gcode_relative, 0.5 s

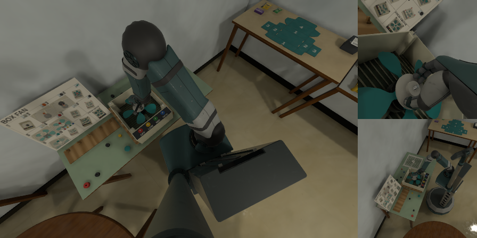R 454 275 835, 0 0 -100, 84 54 0, 45, tips 15 16 124, 23 78 125, 6 75 125. Base. Camera -8 152 1573, 34 -13 -93, -37 -93 0

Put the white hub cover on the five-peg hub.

G91 G1 X-13.8 Y16.0 Z26.9 A0.1 B0.1 C2.8 S30.1
M100 (thumb) 0.7 14.2 -2.0
M100 (index) -0.1 -6.7 -1.0
M100 (middle) 0.0 -6.2 -1.5
